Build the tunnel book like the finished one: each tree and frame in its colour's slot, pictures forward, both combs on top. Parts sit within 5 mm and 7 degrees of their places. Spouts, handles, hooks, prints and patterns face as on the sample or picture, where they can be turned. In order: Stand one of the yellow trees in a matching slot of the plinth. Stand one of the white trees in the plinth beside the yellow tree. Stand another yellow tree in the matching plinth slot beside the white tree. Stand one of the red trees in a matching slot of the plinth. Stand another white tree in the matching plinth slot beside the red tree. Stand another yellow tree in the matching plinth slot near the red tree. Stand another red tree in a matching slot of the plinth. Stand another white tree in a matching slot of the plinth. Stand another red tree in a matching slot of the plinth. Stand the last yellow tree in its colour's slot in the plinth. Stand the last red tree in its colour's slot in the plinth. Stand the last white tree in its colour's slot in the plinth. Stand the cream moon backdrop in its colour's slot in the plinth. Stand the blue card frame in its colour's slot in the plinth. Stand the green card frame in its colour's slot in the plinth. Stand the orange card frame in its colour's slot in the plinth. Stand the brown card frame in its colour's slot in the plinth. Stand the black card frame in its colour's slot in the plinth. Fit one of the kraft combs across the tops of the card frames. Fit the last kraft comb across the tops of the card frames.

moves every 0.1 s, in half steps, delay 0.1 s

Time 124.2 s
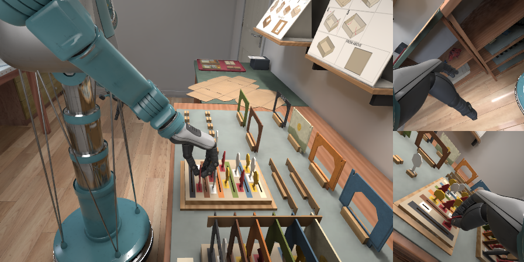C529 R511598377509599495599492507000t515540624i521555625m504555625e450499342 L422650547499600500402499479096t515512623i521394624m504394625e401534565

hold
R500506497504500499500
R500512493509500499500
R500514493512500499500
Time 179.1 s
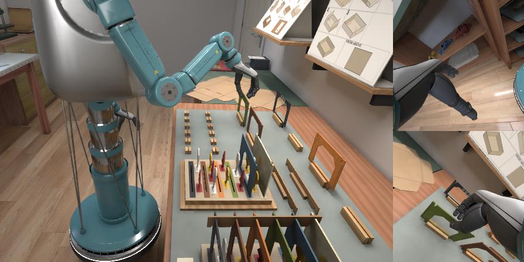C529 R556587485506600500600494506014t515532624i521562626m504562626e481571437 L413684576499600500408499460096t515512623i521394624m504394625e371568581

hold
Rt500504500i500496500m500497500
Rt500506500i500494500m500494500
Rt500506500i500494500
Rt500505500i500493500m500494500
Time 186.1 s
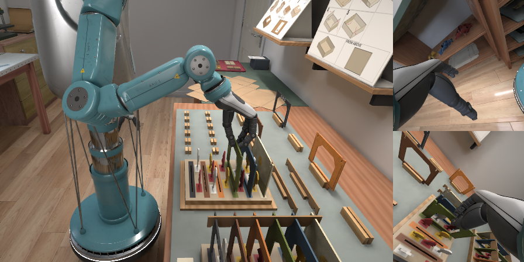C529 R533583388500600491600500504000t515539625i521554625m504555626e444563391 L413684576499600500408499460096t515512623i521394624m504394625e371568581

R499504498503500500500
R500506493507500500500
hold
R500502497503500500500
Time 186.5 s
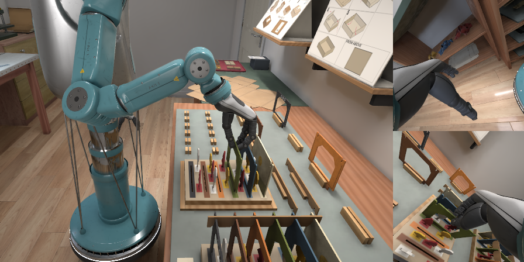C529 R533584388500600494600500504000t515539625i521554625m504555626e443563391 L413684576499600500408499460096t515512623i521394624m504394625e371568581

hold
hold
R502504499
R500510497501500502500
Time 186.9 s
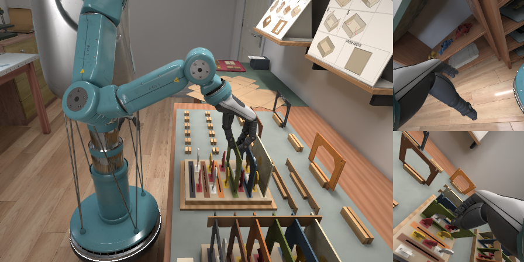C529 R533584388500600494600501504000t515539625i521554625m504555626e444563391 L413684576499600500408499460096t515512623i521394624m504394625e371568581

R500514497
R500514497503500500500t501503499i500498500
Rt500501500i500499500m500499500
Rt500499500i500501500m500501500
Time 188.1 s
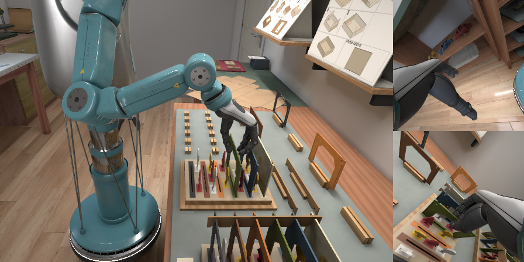C529 R533587387499600496600501504014t515532625i521561626m504562626e443563392 L413684576499600500408499460096t515512623i521394624m504394625e371568581

hold
R500498500
R500488500
R503474500t500501500
R517456503
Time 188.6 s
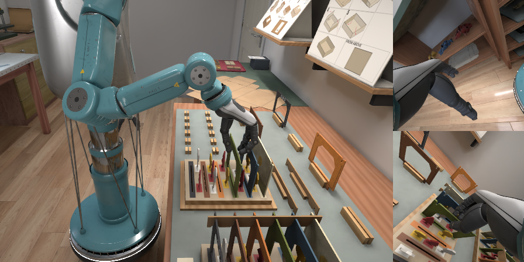C529 R533586387499600496600501504015t515531625i521561626m504562626e443563391 L413684576499600500408499460096t515512623i521394624m504394625e371568581

R533446506
R563460509502500499500
R588482513503500498500
R599496515502500496500
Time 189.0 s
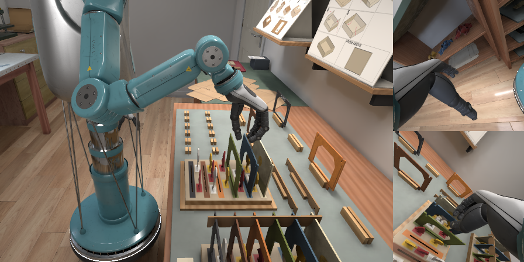C529 R541577389499600496600501504014t515532625i521561626m504562626e453559388 L413684576499600500408499460096t515512623i521394624m504394625e371568581

R600500517502500496500
R600500517502498496500
R602500516501498494500
R602500516501500494500
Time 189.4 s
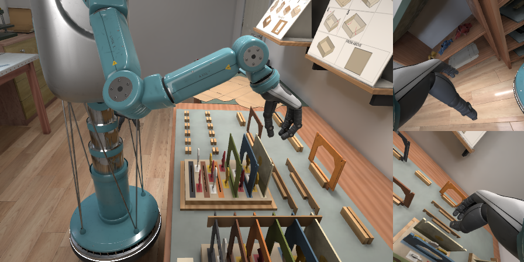C529 R562576392501600498600499505014t515532625i521561626m504562626e471554388 L413684576499600500408499460096t515512623i521394624m504394625e371568581

R603500517502500496500
R603500517502500496500
R600502517503500493500
R592510515
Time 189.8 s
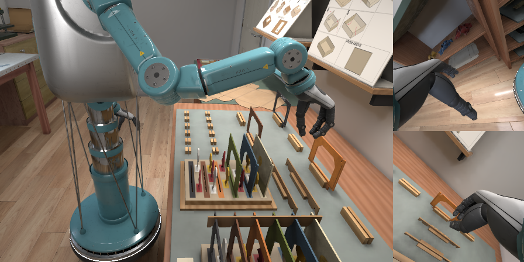C529 R584576395503600499600497505014t515532625i521561626m504562626e489547395 L413684576499600500408499460096t515512623i521394624m504394625e371568581

R578518513501498494500
R550524511
R523524508
R506516505
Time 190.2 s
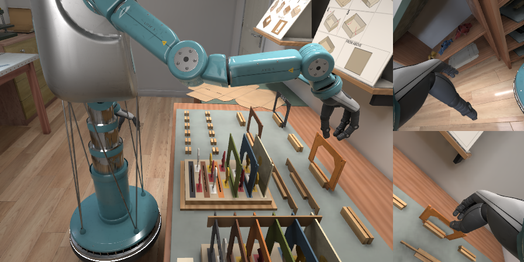C529 R600579398506600501600494505014t515532625i521561626m504562626e503539405 L413684576499600500408499460096t515512623i521394624m504394625e371568581

hold
hold
R500502500
R500504500
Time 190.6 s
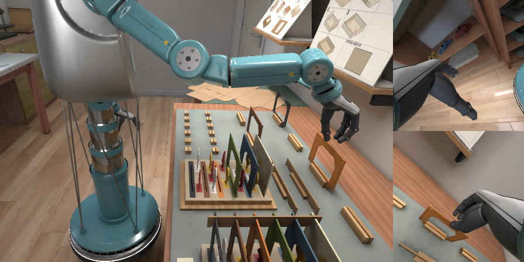C529 R600581398506600500600494505014t515532625i521561626m504562626e503539406 L413684576499600500408499460096t515512623i521394624m504394625e371568581

R500514500
R501526502
R501532502
R501530502
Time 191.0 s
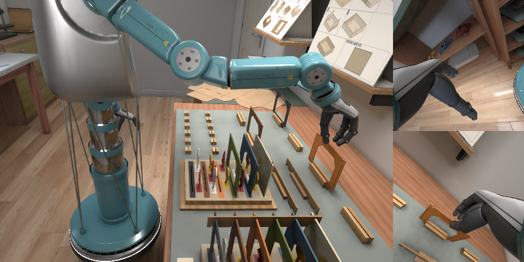C529 R601584398506600500600494505014t515532625i521561626m504562626e503540406 L413684576499600500408499460096t515512623i521394624m504394625e371568581

R500518500
hold
hold
Rt500505500i500496500m500496500
Rt500507500i500494500m500494500
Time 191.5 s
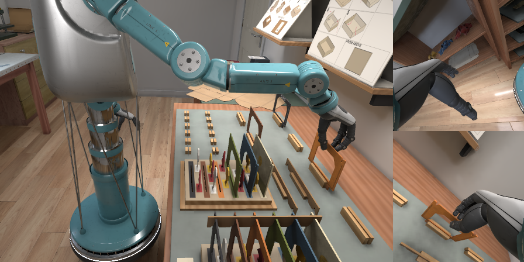C529 R601588398506600500600494506014t515532625i521561626m504562626e503541407 L413684576499600500408499460096t515512623i521394624m504394625e371568581

Ri500494500
Rt500507499i500494499m500494499
R500498500t500505499i500494499m500494499
R500492500t500503499i500498499m500499499
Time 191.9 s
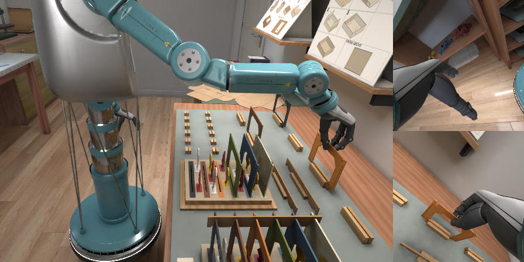C529 R601588398506600500600494505001t515539625i521555626m504556626e503541407 L413684576499600500408499460096t515512623i521394624m504394625e371568581

R500486500t501505498i499498499
R500476500
R500468500
R500470500t500504499m500498500
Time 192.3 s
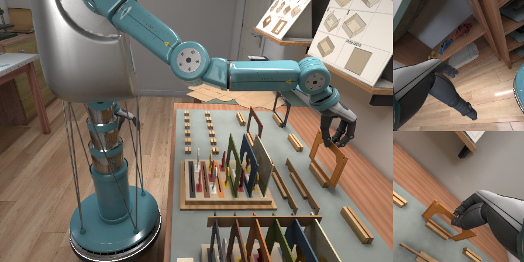C529 R601585398506600500600494505000t515540624i521555625m504556625e503540407 L413684576499600500408499460096t515512623i521394624m504394625e371568581

R500480500
hold
R500498500
hold
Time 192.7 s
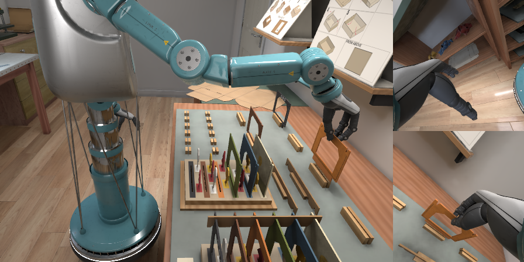C529 R601580398506600500600494505000t515540624i521555625m504555626e503539406 L413684576499600500408499460096t515512623i521394624m504394625e371568581

hold
R500486500
R502468499
R502438499
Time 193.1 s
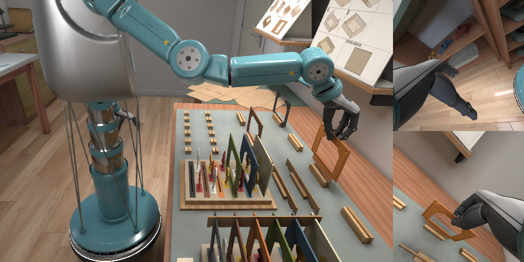C529 R601579398506600500600494505000t515540624i521555625m504555626e503539406 L413684576499600500408499460096t515512623i521394624m504394625e371568581

R500414500
R500402500
R500406500
R500428500
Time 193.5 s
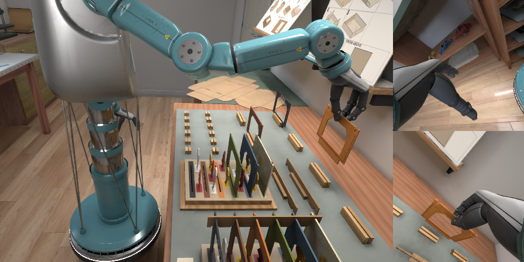C529 R601563398507600500600493505000t515540624i521555625m504555626e505534404 L413684576499600500408499460096t515512623i521394624m504394625e371568581

R500456500
R500480500
hold
hold
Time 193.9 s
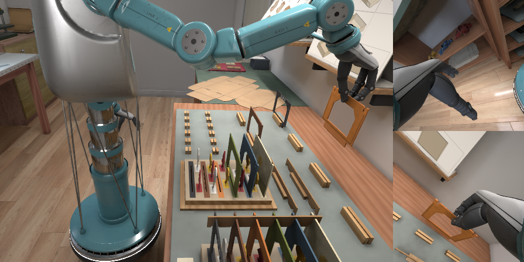C529 R601552398506600500600494505000t515540624i521555625m504555626e507529404 L413684576499600500408499460096t515512623i521394624m504394625e371568581

hold
hold
hold
hold
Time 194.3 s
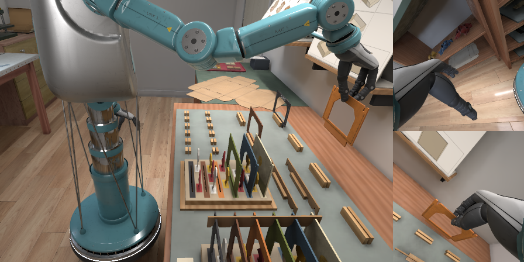C529 R601552398506600500600494505000t515540624i521555625m504555626e507529404 L413684576499600500408499460096t515512623i521394624m504394625e371568581

hold
B501503495
B504512481
B507524463
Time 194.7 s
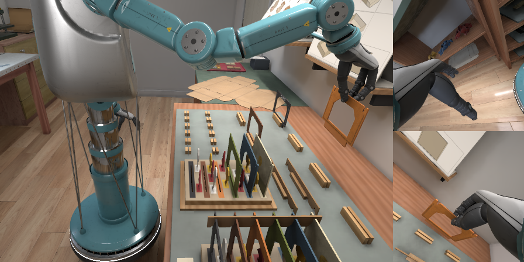C529 R600552398506600500600494505000t515540624i521555625m504555626e506529404 L413684576499600500408499461096t515512623i521394624m504394625e371568582

B510533451
B511534449
B509529457
R502504496 B505517474
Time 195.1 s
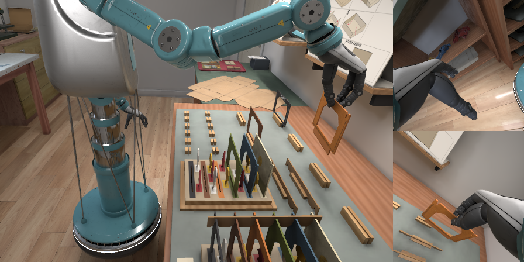C529 R585552387507600499599493492000t515540624i521555625m504555626e493529405 L424684588499600500404499473096t515512623i521394624m504394625e383568600

hold
hold
hold
hold
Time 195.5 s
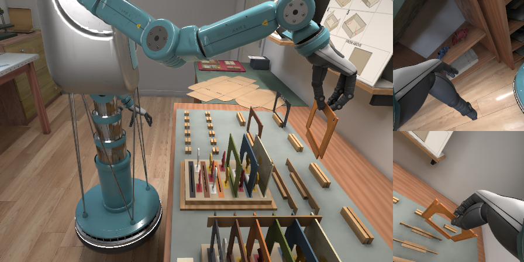C529 R580552383506600499599494487000t515540624i521555625m504555626e488529406 L428684592499600500402499478096t515512623i521394624m504394625e387568605

hold
hold
hold
R490494500500498500500
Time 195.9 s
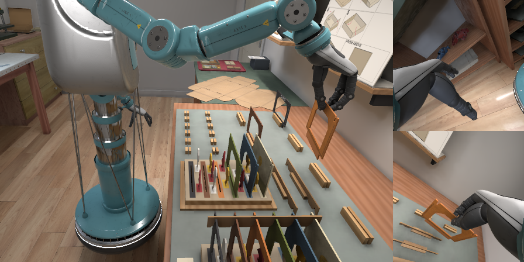C529 R580552383506600499599494487000t515540624i521555625m504555626e489529406 L428684592499600500403499478096t515512623i521394624m504394625e387568605

R475486503497496500500
R444486503497492500500
R416490506497490500500
R399494506497490500500
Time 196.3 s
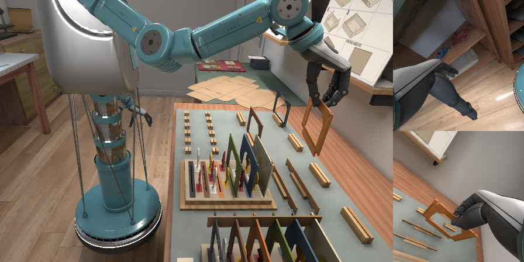C529 R574550384507600498599493490000t515540624i521555625m504555626e483533402 L428684592499600500403499478096t515512623i521394624m504394625e387568605

R391496509497492500500
R388498511498490501500e415548477
R387502510498490501500
R387510510498488501500
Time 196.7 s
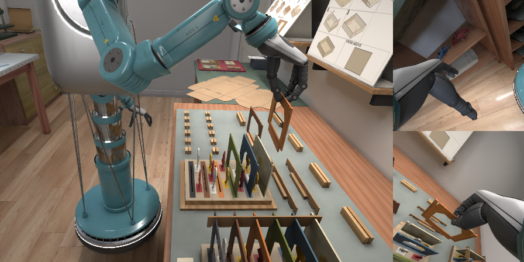C529 R552549385508600496600492497000t515540624i521555625m504555626e465542394 L428684592499600500403499478096t515512623i521394624m504394625e387568605

R390520507497488500500
R406542506497490502500
R427558505497494502500
R460554502498496501500
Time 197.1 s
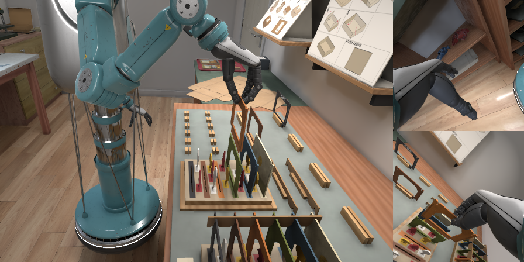C529 R529554387509599494599491506000t515540624i521555625m504555626e448554396 L428684592499600500403499478096t515512623i521394624m504394625e387568605

R483538500
R497520500501500502500
R500508500
hold
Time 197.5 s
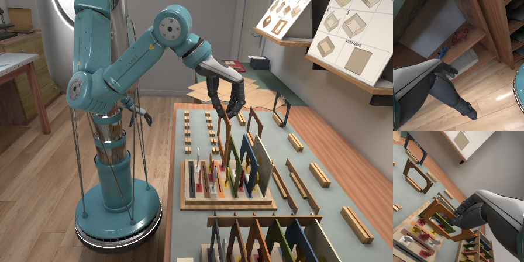C529 R524562387509599494599491507000t515540624i521555625m504555626e442560401 L428684592499600500403499478096t515512623i521394624m504394625e387568605

hold
R500508500
R500520500
R501538502
